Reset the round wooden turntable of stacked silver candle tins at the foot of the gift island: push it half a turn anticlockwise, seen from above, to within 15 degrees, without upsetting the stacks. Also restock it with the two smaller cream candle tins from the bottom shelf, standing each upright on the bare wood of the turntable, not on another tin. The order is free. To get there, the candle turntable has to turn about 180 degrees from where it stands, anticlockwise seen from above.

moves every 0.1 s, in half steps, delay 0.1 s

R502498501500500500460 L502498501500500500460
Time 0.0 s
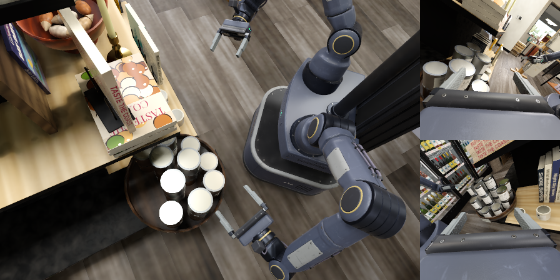C568 R536704423459529414422538550110e603621474 L538703283441516579569459560110e596625267

R504508482504500500460 L496510489494496499460
R509526455511500501460 L489528472486490497460
R511540429515500501460 L483544458480484495500
R513548412519500503460 L477556448474480494460
R516552405521498502460 L475560443470478492460
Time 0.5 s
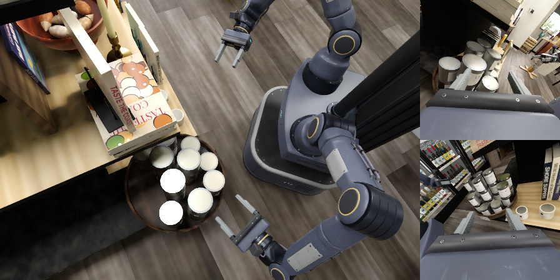C568 R538712409458538417422532554062e598622470 L534713275434529569560467572070e595627266

R515554407521498502460 L475560443470478487460
R516554405521498502460 L474562445471478486460
R515552407522498500467e449518450 L470560449473480487460
R516552405522498500500e445514426 L468562453474480485500
R518556406522498500500e445512401 L464564455473480482500
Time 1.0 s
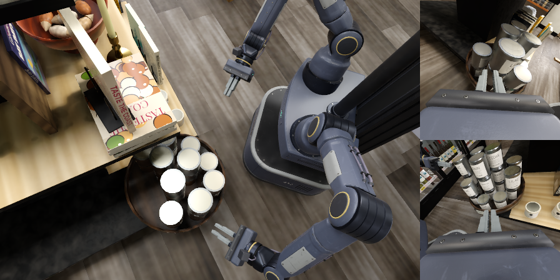C568 R541727383460554426421520557000e585627457 L526730260428553544541481589000e591631264

R517556408522498500500e451508375 L458562459475482479500
R513552411521498499500e463504359 L454562466476482477500
R513552408521496499500e478508352 L449564472478482478500
R512554410521496499500e493514353 L446564478479482476500
R514556409521496499500e507518352 L448558483483484476500
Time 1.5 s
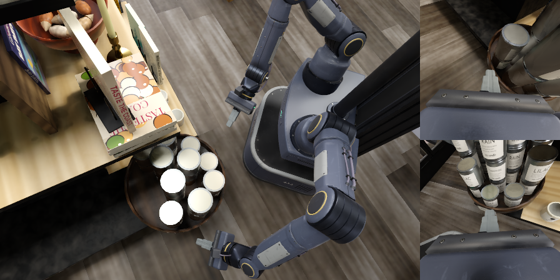C568 R545743357464568437419510557000e576630420 L512749251436575519523495597000e579637266

R513554406521496499500e525520343 L455546487486486479500
R511554407520496496500e543526343 L470528492491490487500
R510554409519496498500e551536358 L488510496496496494500
R503558410517496497500e543550383
R493560416514496498500e525564414
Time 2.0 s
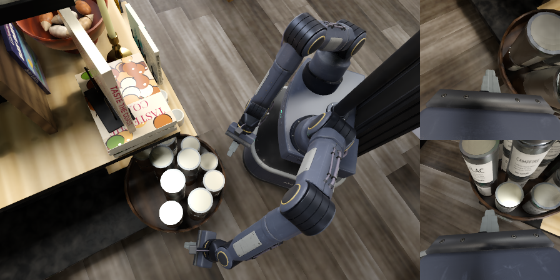C568 R547759331468580449416502555000e585639381 L505756249444582509516500599000e570641269

R484560434509498500500e503568450
R478556455e484568479
R479544474500500500500e481554493
R489530490e488536496
R496518498e496522496
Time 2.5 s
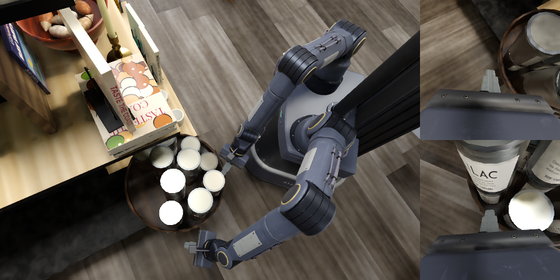C568 R542773320469582452416500554000e583654374 L505756249444582509516500599000e570640269

R499518502e498520495
R499514511e495512502
R496516530e489510508
R488516555e480504521
R479516574e470502537
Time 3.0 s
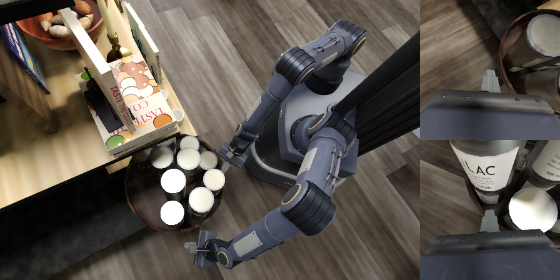C568 R541774324469581451416500554000e581655376 L506756249444582509516500599000e570641269

R468516587
R457516590
R445516589500500500500
R438516583
R435516572e445540629
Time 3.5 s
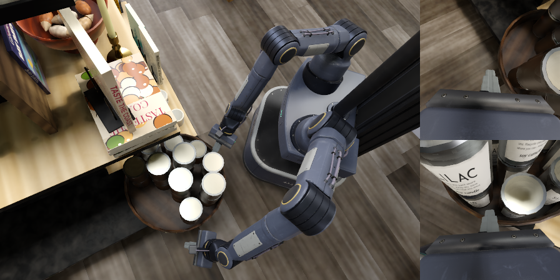C568 R528774347469581450415500553000e568655399 L505756249444582509516500599000e570641269

R437518560e449562656
R437518549
R431516544
R430516541500500500500
R445516530
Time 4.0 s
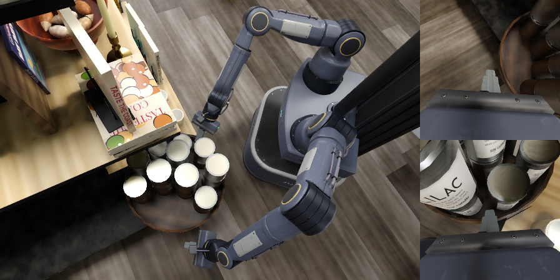C568 R510774359468581450416500554000e562678440 L506756249444582509516500599000e570641269

R466516519
R487516512
hold
hold
hold
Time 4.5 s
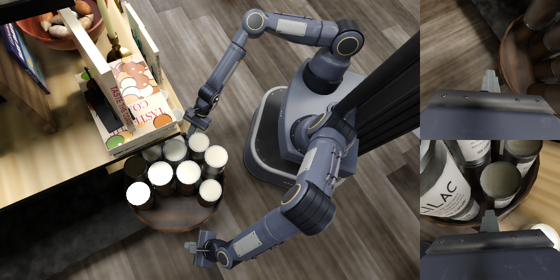C568 R504774361468580449416500553000e562684443 L505756249444582509516500599000e570641269

hold
hold
L502496501
hold
L502498501
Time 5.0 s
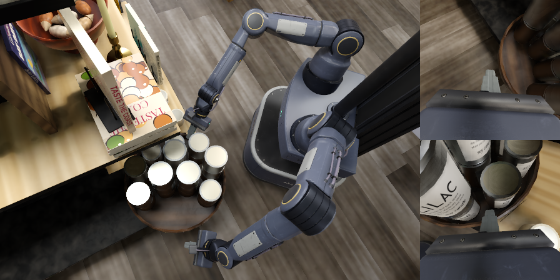C568 R504774361468580449416500554000e563684443 L506756249444582509516500599000e570640269

hold
R506516505504500497540
R505500512504502497540 L498510513
R502474519504506497540 L494530530
R489456539503516499540 L489544548
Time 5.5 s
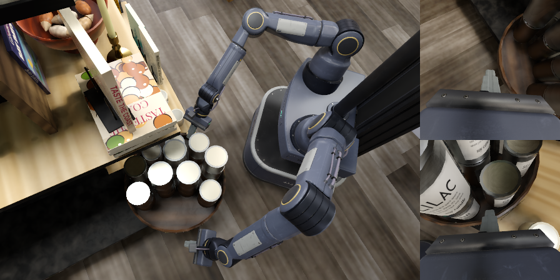C568 R505772363468581451417501555000e562681444 L505759252444582509516500599000e570642268

R477456564502526501540 L489548557
R467470580500532500540 L491546554
R460480585500536500540e505444498 L494540539
R459488582500536500540e504454488 L496530522
R455490581500534500540e503468490 L497522510
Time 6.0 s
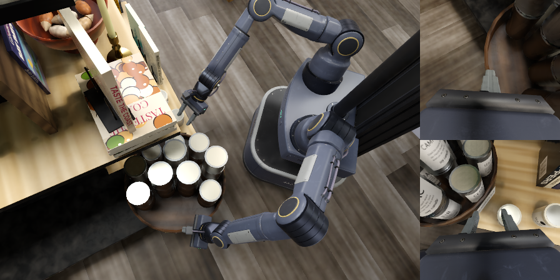C568 R496765383455581463437500577065e564664445 L503771264444582509516500599000e571653263

R454494584500536500535e500482491 L501518503
R456498583500536500500e500488491 L502516501
R455504585502536501500 L512512504500502500500
R456506583502534501500 L526506506
R465508570500530500500 L540508513500502500500e561520463
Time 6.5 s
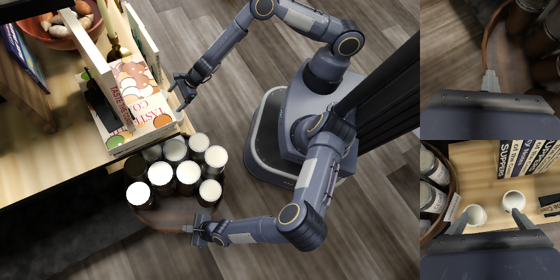C568 R483765406445581480466500594100e564661443 L504774265443582510517500599000e575657259

R479508547500520500500 L546512521501504498500e584540453
R484506532500514500500 L543510521501506498500e612570446
R484506532501514498500 L542508519e604568458
R488502523502510501500 L552508530500506500500e589556475
L571508546500508500500e598556482
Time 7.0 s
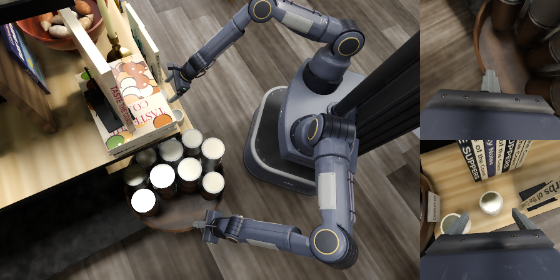C568 R478767417443581489481500598100e563664443 L516774269443582512521501598000e601669248

R500498500500500500500 L581508565501510498500e605560487
L575508573501510498500e586554498
L565508580500510500500e571560506
L559508588500510500500e560562510
R501496498 L547508593501510498500e546566512
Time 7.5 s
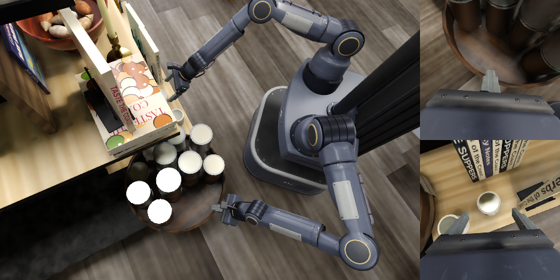C568 R478767417443581489481500598100e563664444 L535774289444581517530501595000e626684247

L538508595501510498500
L528508601502510501500
L519508606502510501500
L507508606501510498500
L497508604501510498500e459588524
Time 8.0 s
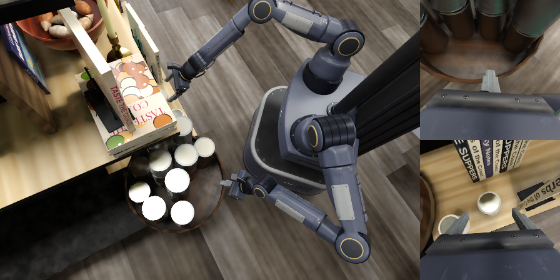C568 R478767417443581489481500598100e563664443 L542774316446581522538500592000e628704251

L486508600500510500500e445590529
L477508600500510500500e426584532
L470508592501508498500e414568533
L467508580501508498500e409546530
L469508563499508497500e408518519
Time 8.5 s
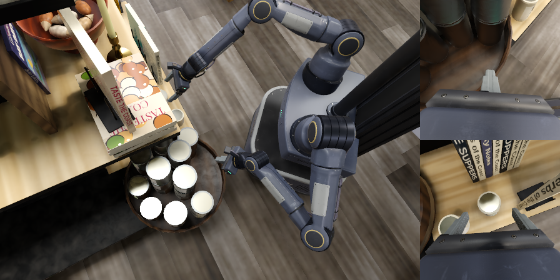C568 R478767417443581489481500598100e563664443 L535774340447580527546500589000e609723260

L475508546499506497500e424504513
L485508526e455502509
L496508512e482504504
hold
hold
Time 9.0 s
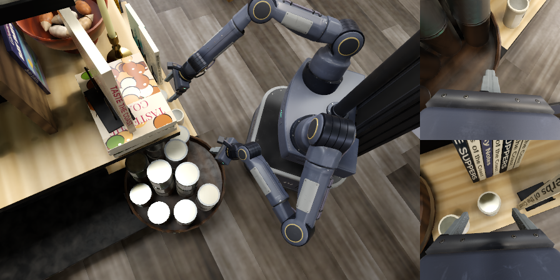C568 R478767417443581489481500598100e563664443 L531774347448581528548501588000e599724262

hold
hold
hold
hold
R502498501
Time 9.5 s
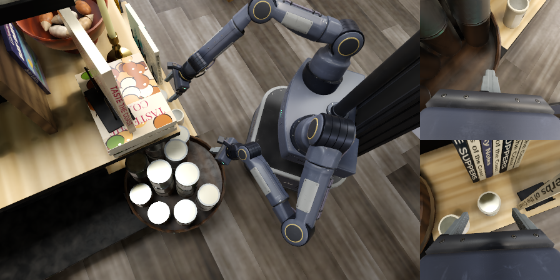C568 R478767417443581489481500598100e563664443 L531774347448581528548501588000e599724262

hold
hold
R498500499 L504504500
R490514497 L507482495
R480528495 L511456483500498500500
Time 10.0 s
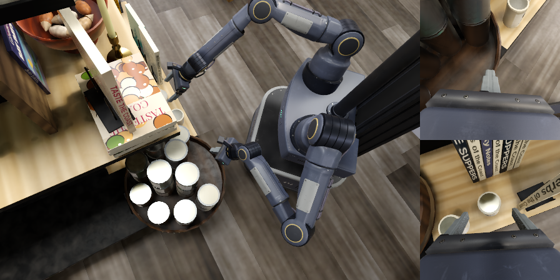C568 R477768416443581489480500598100e563666444 L531773346449581528548500588000e598722261

R474538494 L521448454500494500500
R471540495 L531462428500490500500e569442461
R470540494 L537472413500488500500e593436462
R471540495 L540478406498488499500e602426466
R476534495 L540482406498488499500e602418475
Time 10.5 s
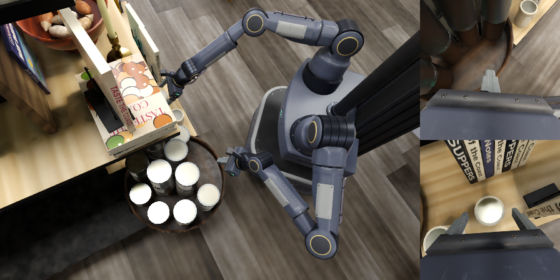C568 R469780414443582489480500598100e563686443 L539763327446581523540500592000e617706251

R479528496 L540484406500488500500e600412487
R484522496 L540482406501486498500e594406496
R489516499 L540480406501486498500
L539482408498486499500
L538484411498486499500e535374511
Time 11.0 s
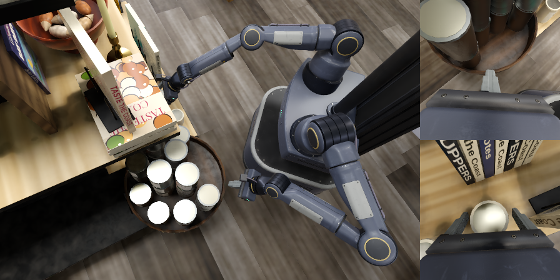C568 R466785414443582489480500598100e564697438 L550758301445582516528500596000e641679250

L534484419500486500500e490350511
R500498500 L531484428500488500500e465356516
L521490459e473416513
L507496486
R500498500 L501498498
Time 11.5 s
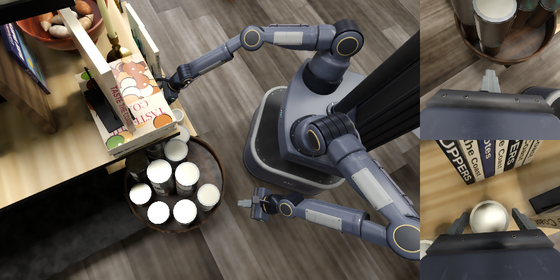C568 R466785414443581489481500598100e564697438 L556756286444582512520500598000e637651254

hold
R500498500500502500460
R500498500499502502460
R502498501499500502460
R502498501500500500460
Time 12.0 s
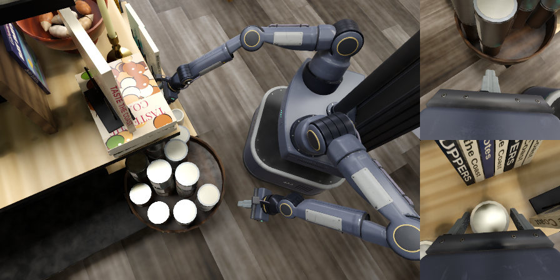C568 R466785414442581489481500598077e564697438 L556755286444582512520500598000e637651253

R500498500500500500460
R500498500500500500490
R502496501500500500490
R504472497500498500490
R507440495500496500500
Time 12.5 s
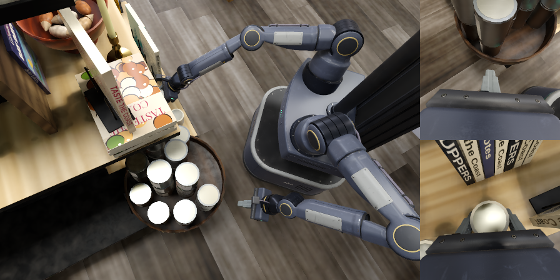C568 R466783413443581489481500598068e563694439 L556756286444582512520500598000e637652253

R519414489500490500500
R534404481500484500500
R548416466500480500500
R562438448500478500500e506408505
R574460432500476500500e507416486
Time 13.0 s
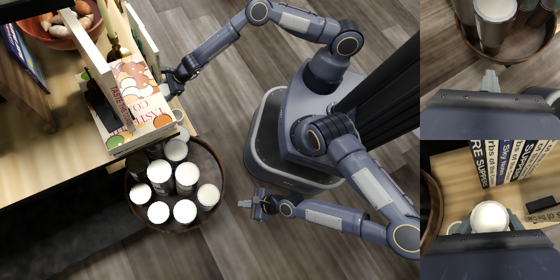C568 R476762406445581481467500594068e564667446 L556755286444582512520500598000e637652253

R580476424498476499500e505428467
R581490418498478499500e504438444
R579498419500478500500
R580506417500478500500
R579508419500480500500
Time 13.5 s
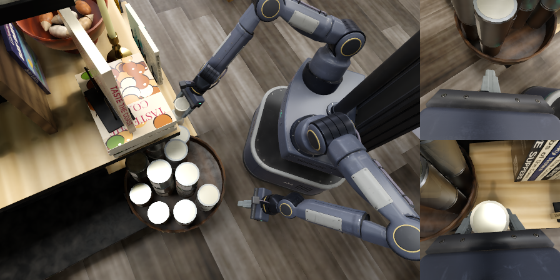C568 R497760384450581469447500585068e565649426 L556755286444582512520500598000e637652253

R576506419500482500500
R575506421500480500500
R573504416500480500500
R569502411500480500500
R563500406502478501500
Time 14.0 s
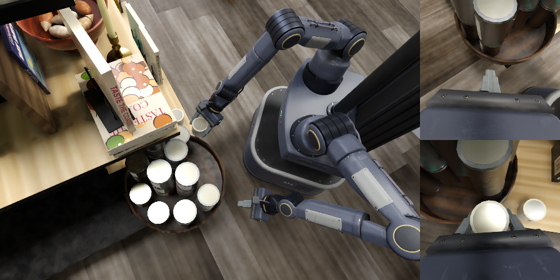C568 R517762360457581460432500574068e574644395 L556755286444582512520500598000e637652253

R553494403500478500500
R538488398498478499500
R520484394500480500500
R504494393500482500500
R495512399500488500500e444582555
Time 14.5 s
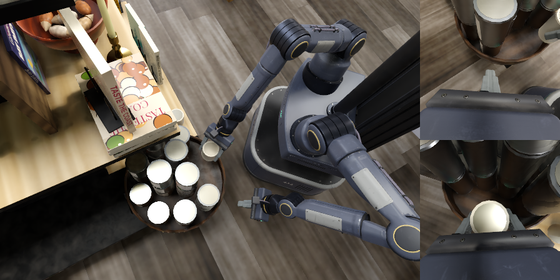C568 R525761332466582453419500559068e573649394 L556755286444582512520500598000e637652253

R488538411497494501500
R492562422
R494572445
R495570470500500500500
R497556487
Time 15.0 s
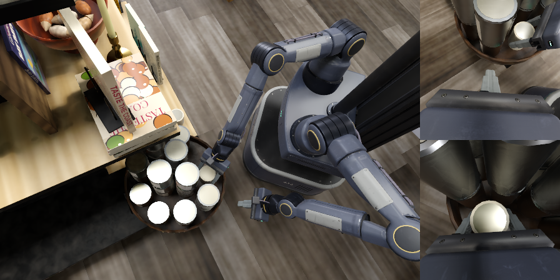C568 R523777313467581452418500557068e568676393 L556755286444582512520500598000e637652253

R501536498
R502516501
hold
hold
R500500500500500500516
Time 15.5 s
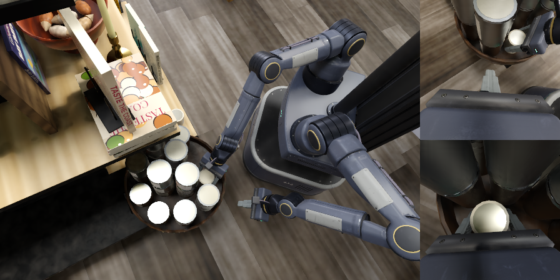C568 R523782313467581452418500557068e568681392 L556755286444582512520500598000e637652253

hold
R502500501
hold
R502496501
R505474507500502500500
